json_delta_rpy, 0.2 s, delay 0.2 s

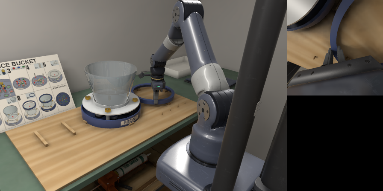R 513 -210 49, -1 0 -100, 79 -61 -1, 15. Base. Camera -206 607 583, 64 -64 -42, -69 -72 4

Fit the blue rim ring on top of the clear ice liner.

{"arm": {"position": {"x": -0.8, "y": 0.0, "z": 42.6}, "grip": 0.00}}
